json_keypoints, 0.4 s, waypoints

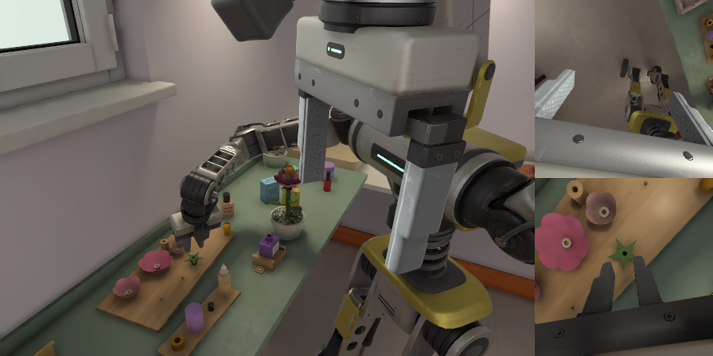R 442 -269 85, 6 -34 -94, -98 -19 1, 24. L 397 283 517, 0 0 -100, 0 -100 0, 110. Base. Camera 536 471 655, -32 -82 -46, -93 36 1
{"right": {"points": [434.7, -228.0, 198.0, 463.1, -264.4, 85.1, 420.1, -273.0, 85.5]}, "left": {"points": [396.9, 282.5, 637.0, 397.1, 217.5, 517.0, 396.9, 347.5, 517.0]}, "base": [0.0, 0.0, 0.000]}

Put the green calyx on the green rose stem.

{"right": {"points": [438.0, -222.8, 197.2, 467.3, -258.9, 84.4, 424.4, -267.5, 84.5]}, "left": {"points": [396.6, 282.2, 637.2, 396.7, 217.2, 517.2, 396.5, 347.2, 517.2]}, "base": [-0.1, 0.0, 0.000]}
